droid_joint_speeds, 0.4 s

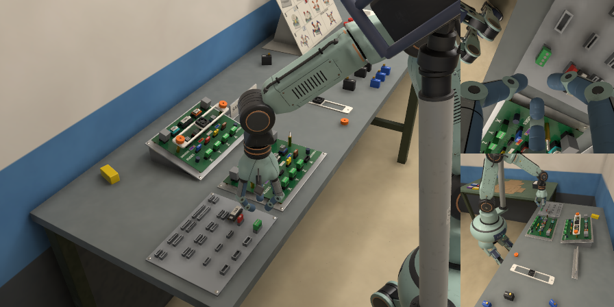R joints -47 9 108 -10 57 35, 287 306 66, 0 -1 -100, 95 31 -1, 26, tips 0 -21 146, 18 11 146, -18 10 146. Torso joints 154. Base. Camera -335 869 820, 64 -50 -59, -64 -76 -6

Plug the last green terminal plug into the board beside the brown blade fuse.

[-0.09, 0.09, -0.03, -0.01, -0.05, 0.10, 0.82, 0.000, 0.000, 0.000, 0.000, 0.000, 0.000, 0.000, 0.000, 0.000, 0.000, 0.000, 0.000, 0.000]
